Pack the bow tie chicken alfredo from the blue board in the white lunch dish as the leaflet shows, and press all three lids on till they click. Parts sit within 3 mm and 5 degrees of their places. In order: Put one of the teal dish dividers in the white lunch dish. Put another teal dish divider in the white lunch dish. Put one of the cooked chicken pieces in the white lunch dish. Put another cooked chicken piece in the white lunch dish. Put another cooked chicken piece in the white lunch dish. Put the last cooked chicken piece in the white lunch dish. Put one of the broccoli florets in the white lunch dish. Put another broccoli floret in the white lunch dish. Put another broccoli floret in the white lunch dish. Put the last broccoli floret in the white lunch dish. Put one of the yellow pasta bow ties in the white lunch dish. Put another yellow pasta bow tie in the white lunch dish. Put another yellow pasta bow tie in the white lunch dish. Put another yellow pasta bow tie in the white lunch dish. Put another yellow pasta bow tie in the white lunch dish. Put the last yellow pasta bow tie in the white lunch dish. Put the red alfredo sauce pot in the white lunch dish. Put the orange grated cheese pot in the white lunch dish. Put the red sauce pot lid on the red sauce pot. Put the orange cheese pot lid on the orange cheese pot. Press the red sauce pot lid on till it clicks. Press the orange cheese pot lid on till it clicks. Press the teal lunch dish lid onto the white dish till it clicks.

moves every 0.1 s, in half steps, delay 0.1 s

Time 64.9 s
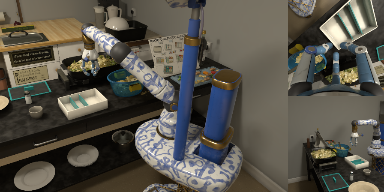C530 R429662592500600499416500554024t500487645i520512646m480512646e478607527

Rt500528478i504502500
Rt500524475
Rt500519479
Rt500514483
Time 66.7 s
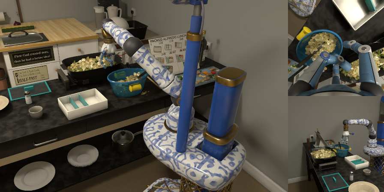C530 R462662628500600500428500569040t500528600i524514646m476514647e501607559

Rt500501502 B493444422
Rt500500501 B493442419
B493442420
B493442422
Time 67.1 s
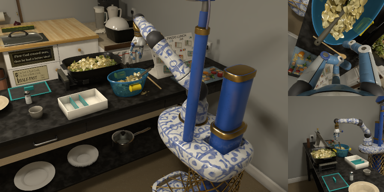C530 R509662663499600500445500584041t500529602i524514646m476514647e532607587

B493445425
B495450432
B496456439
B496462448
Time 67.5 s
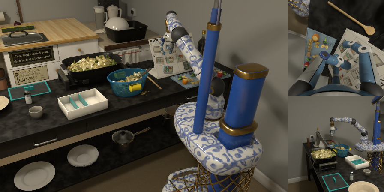C530 R559662685499600500464500593041t500528602i524514646m476514647e564607605

B497469458
B498477470
B499486481
hold
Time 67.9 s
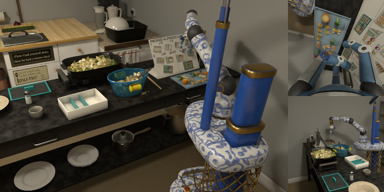C530 R588662692499600500475500597041t500528602i524514646m476514647e580607611

hold
hold
hold
hold
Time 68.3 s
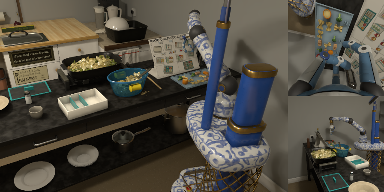C530 R589662692499600500476500597040t500528602i524514646m476514647e581607612

hold
R517522511500516500500
R533546522500536500500
R542560530500552500500
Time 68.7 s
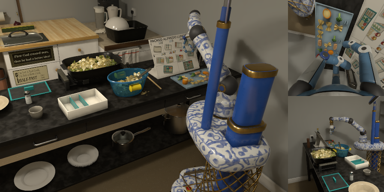C530 R591665693499600500483500599041t500528602i524514646m476514647e581609614

R544562530500562498500
R543560528500566498500
R543560528502568500500e504542534
R541558528502566500500
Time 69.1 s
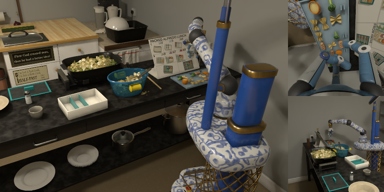C530 R600678700500600499528501596040t500528602i524514646m476514647e583618622

R542560530502566498500
R544562530500564498500
R543560528500558500500
R535550524502544500500
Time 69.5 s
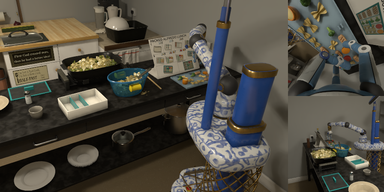C530 R609691706500600499569501572041t500528602i524514646m476514647e587628629

R525534517502526500500
R512518509502512500500
hold
R500500500
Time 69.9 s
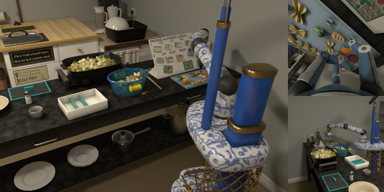C530 R614697709500600500581500559041t500528602i524514646m476514647e589631632

hold
hold
hold
hold
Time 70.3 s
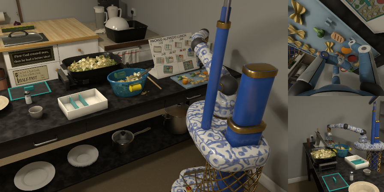C530 R614697709500600500581500559041t500528602i524514646m476514647e589631632

hold
hold
R502500500
hold
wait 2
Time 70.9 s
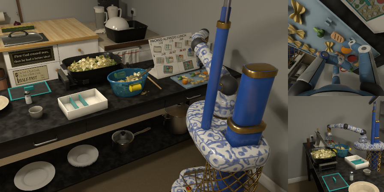C530 R614697709500600500581500559041t500528602i524514646m476514647e589631632

R490526505500506500500
R483554511500510500500t500500499
R484560509500508498500
R494548504e490528507
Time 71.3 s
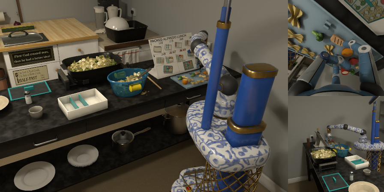C530 R611705711500600500583500556041t500528602i524514646m476514647e588635633

R500534500t500500501e492520504
R500522500e494512502
R500510500
hold
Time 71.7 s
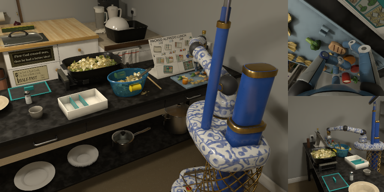C530 R611711711501600500584500555041t500528603i524514646m476514647e587638634

Rt500500499
hold
hold
Rt500500501i498499501m502499501
Rt500500501
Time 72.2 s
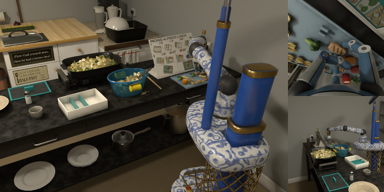C530 R611711711501600500584500555040t500528602i524514647m476514647e587638634

hold
Ri498499501m502498501
Rt500500499i497499500m502498500
Ri497498500m503498500
Ri496498499m504498499
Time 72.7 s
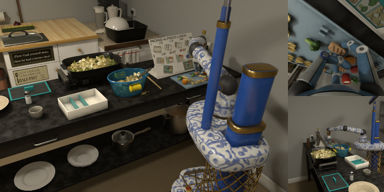C530 R611711711501600500584500555036t500528602i521512648m479512648e587638634

hold
Rt500500501i496498499m504499499
hold
hold
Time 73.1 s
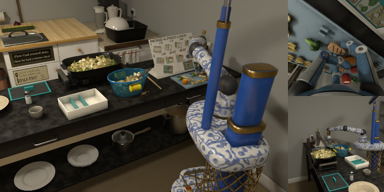C530 R611711711501600500584500555034t500528602i520511648m480511648e587638634

Rt500500499
R500494498i497500500
R498468498
R494438494500496500500
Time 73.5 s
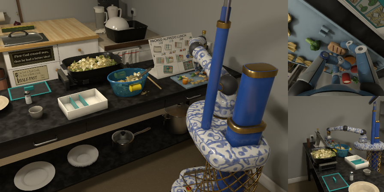C530 R611709711501600500584500555034t500528601i521511648m480511648e587637633

R485418487500478502500
R477414477500456502500
R470420469498442500500e480452469
R464426468498436500500
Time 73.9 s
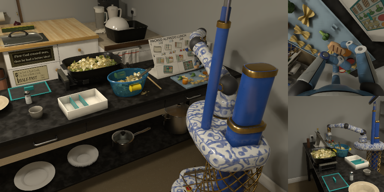C530 R607692706500600500566500575034t500528602i521511649m480511648e585626628

R462432468498432500500
R464434466500432500500
R464434466500432500500
R464432466498432500500
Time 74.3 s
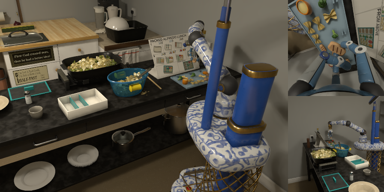C530 R599677699500600501522499598034t500528601i521511649m480511648e582615619

R464430466498436500500e492464464
R464432466498444500500
R470446471498458500500
R479462481498474500500
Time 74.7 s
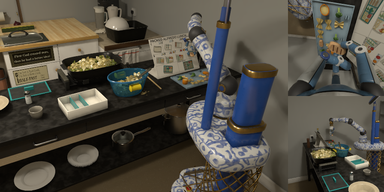C530 R592664692500600501481499598034t500528601i521511649m480511648e580608612

R489480491498488500500
hold
hold
hold
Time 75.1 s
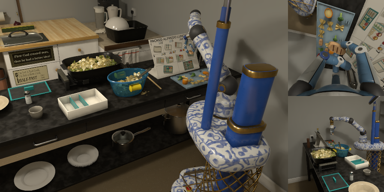C530 R591661691500600500476500597034t500528601i521511649m480511648e581607611

hold
R500500500
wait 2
B500501502
B501506507
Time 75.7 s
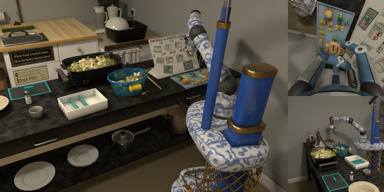C530 R590661691500600500476500597034t500528601i521511649m480511648e580607611

B502514516
B503522525
B504529533
B504535540
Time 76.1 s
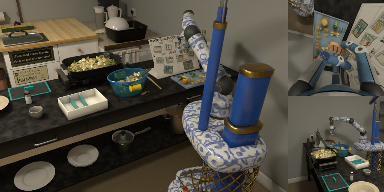C530 R572661688500600500469500595034t500528601i521511649m480511648e568607607

B505542548
B505547554
B505552560
B505556565
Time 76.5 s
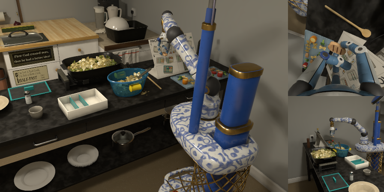C530 R531662677500600500455500589034t500528601i521511649m480511648e539607596

B506559567
B506561569
B505562572
B505561571
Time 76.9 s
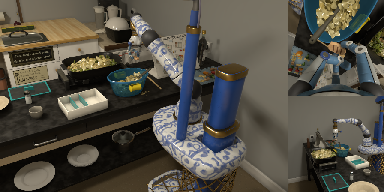C530 R480662652500600500438500578034t500528601i521511649m480511648e504607574

B506560569
B506559567
B505556564
B505552559
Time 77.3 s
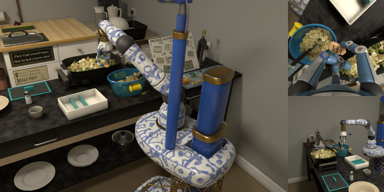C530 R437662618500600500424500565034t500528602i521511649m480511648e476607547

B505547554
B505542548
B504536541
B504529533
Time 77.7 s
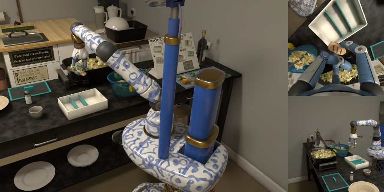C530 R410661589500600500415500553034t500528601i521511649m480511648e459607524

B503521524
B502514516
hold
hold
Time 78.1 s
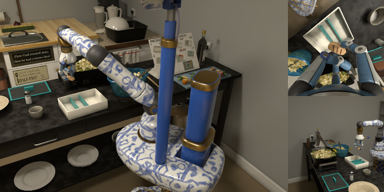C530 R402661577500600500413500548034t500528602i521511649m480511648e454607516

hold
hold
hold
hold
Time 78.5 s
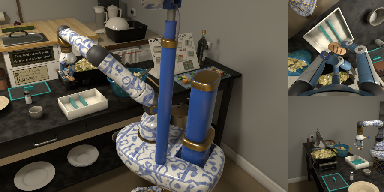C530 R402661578500600500413500549034t500528601i521511649m480511648e454607516

hold
hold
hold
R492528503500478500500
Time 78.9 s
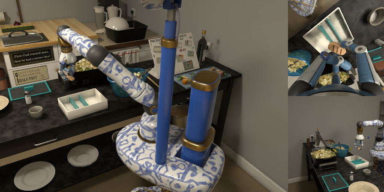C530 R402661578500600500413500549034t500528601i521511649m480511648e454607516

R483558506500456500500
R477574506500440500500
R480574506499432501500
R482570505500428503500e486518512
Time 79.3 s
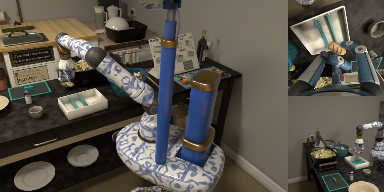C530 R398675579500600500401501510034t500528601i521511649m480511648e451610518

R480568506500428503500e486522509
R480572506500428503500
R479572507499432501500
R483560506500448500500
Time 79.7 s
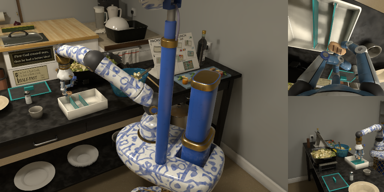C530 R394691580500600499409500460034t500528601i521511649m480511648e448616522

R486544503501466501500
R493522502501484501500
hold
R500500500
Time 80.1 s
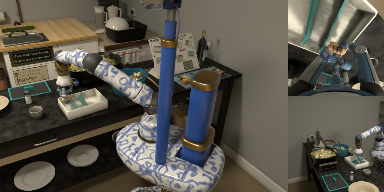C530 R392697581500600500416500446034t500528602i521511649m480511648e447618523

R500500500500500503500
hold
R501498501500500500500
hold
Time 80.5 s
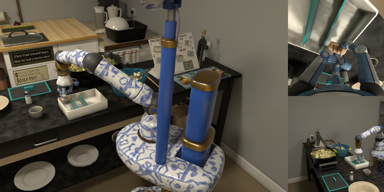C530 R392697581499600500416499446034t500528601i521511649m480511648e447618523

hold
hold
hold
R500500497
hold
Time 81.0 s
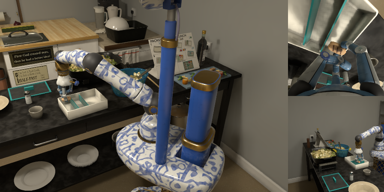C530 R392697581499600500416499446034t500528601i521511649m480511648e447618523

R499498499
hold
hold
hold
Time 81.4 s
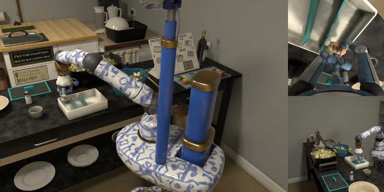C530 R391697581499600500416499446034t500528601i521511649m480511648e447618523

R500532500
R500562500500502500500
R501566501e483528497
R500550500
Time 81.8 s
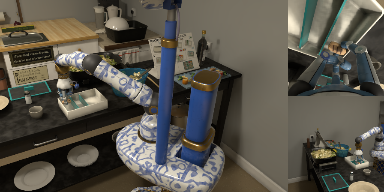C530 R391705581500600499416499446034t500528601i521511649m480511648e445622523

R500534500
R501524501
hold
Rt500500503
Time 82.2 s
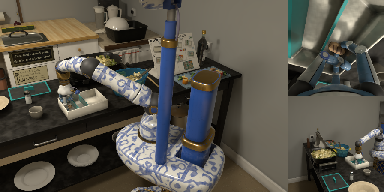C530 R392712581499600499416499446034t500529600i521511649m480511648e444624523

R499502499t500499503
R499502499501500499500t500498502
hold
Rt500498503
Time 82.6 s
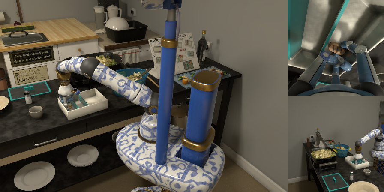C530 R391712581499600500416499446034t500528599i521511649m480511648e444624523

Rt500498506i503502500m497502500
Rt500500505i502501499m498501499
Rt500501504i502501499m498501499
Ri503502500m497501500
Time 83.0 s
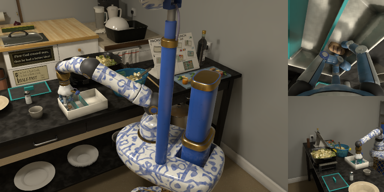C530 R392712581499600500416499446036t500527600i522512648m478512647e444624523

Rt500500502i502501501m498501501
hold
Rt500499503
Rt500499505
Rm501500500
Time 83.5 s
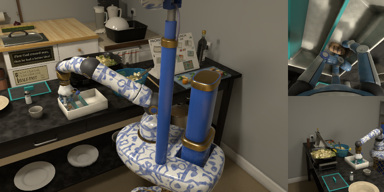C530 R392712581499600500416499446040t500528600i524513649m476513648e444624523

hold
hold
R500466500t500499506
R500432503500504500500
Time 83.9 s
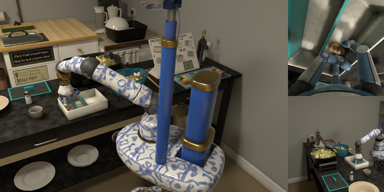C530 R392711581499600500416499446039t500528602i524513649m477513648e444623523

R503432508499528501500t500500502m499500500
R504454515496556504500t500501498i500501499m499501500
R505474518494570506500t500501496i500501498m499501499e503496503
R506482517496572507500e501496499
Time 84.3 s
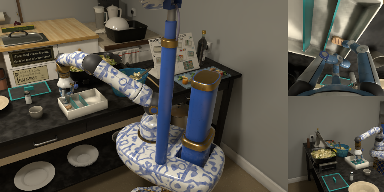C530 R392699583497600498404496471039t500528605i524513648m476513648e446619524

R506486517497574509500e503494494
R507488518499574510500e503492491
R507492521499574510500e501494487
R506496520500572508500
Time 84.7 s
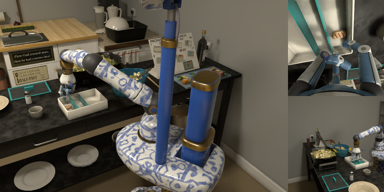C530 R393696587489599500404490525040t500528602i524514647m476514647e447618522

R507496521503572508500
R507496521503570508500
R506496520504556507500
R504498515504538504500
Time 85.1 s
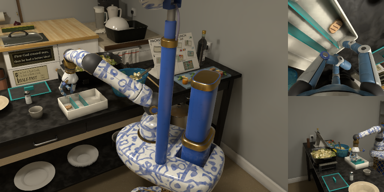C530 R394695591485599507429484569040t500528602i524514647m476514647e446618519

R503500508501520501500
R501500504
hold
hold
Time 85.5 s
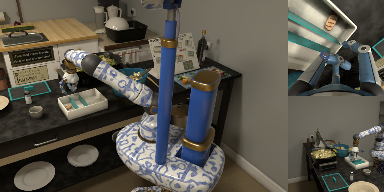C530 R395695593485598510439482577040t500528602i524514647m476514647e446618519

hold
hold
Rt500503503i498500502m501499502
Rt500507515i496500506m504498504
Rt500504525i491499508m505497508
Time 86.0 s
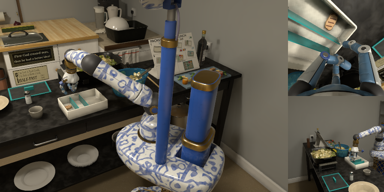C530 R395695593485598510439482577041t500530605i524514648m476514648e446618519

Rt500503521i493500506m505496507
Rt500497514i492498502m508495503
Rt500497506m507496500
Rt500501500i495498500
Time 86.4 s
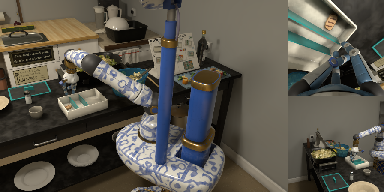C530 R395695593485598510439482577034t500532631i516514655m482510656e446618519

Rm502499500
R501500493i498499500
R504500465503496497500e499492463
R505500432506492494500e503482433
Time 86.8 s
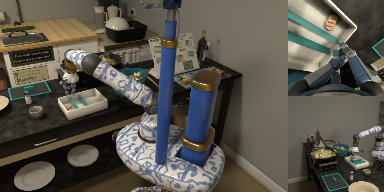C530 R395695592485598511439482577031t500534630i513513655m484508656e446617516

R507504407506492494500e510476418
R508516405503494497500e513480421
R506546436500496497500
R502570475
